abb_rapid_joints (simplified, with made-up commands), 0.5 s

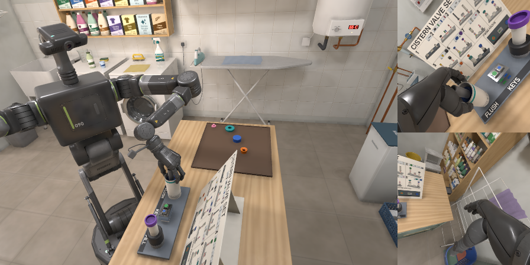R joints 113 43 -70 78 -103 97 -147, 543 -271 1319, 0 0 -100, 100 0 0, 96, tips 15 -12 123, 21 106 124, 4 106 125, -13 107 122, -28 104 102. L joints 98 41 -111 119 52 -86 108, 451 182 976, -2 4 -100, -91 -42 0, 50, tips 15 -13 124, 24 -77 125, 5 -78 125, -10 -43 56, -22 -42 51. Torso joints 349. Base. Camera 1071 -82 1654, -68 46 -57, 59 80 -6
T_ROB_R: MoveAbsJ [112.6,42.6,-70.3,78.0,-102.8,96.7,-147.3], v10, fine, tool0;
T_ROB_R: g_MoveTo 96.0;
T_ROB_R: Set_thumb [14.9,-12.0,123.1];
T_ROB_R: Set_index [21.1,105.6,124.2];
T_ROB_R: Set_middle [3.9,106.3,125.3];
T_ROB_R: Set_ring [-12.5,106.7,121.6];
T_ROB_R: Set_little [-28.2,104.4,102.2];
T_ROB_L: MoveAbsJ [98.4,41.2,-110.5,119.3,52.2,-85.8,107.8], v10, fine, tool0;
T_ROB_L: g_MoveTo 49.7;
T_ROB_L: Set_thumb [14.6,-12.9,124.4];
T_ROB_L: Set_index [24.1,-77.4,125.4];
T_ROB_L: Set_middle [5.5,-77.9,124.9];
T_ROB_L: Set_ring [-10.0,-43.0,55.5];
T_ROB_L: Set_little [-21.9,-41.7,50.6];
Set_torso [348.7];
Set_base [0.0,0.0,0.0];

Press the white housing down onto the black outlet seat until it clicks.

T_ROB_R: MoveAbsJ [112.6,42.3,-70.4,77.4,-102.9,96.7,-147.5], v10, fine, tool0;
T_ROB_L: MoveAbsJ [96.7,40.9,-111.2,118.5,50.6,-85.0,108.2], v20, fine, tool0;
T_ROB_L: g_MoveTo 35.5;
T_ROB_L: Set_thumb [14.8,-24.3,122.6];
T_ROB_L: Set_index [23.3,-71.2,125.1];
T_ROB_L: Set_middle [5.2,-71.8,123.4];
T_ROB_L: Set_ring [-10.1,-43.2,55.2];
T_ROB_L: Set_little [-21.5,-41.7,50.7];
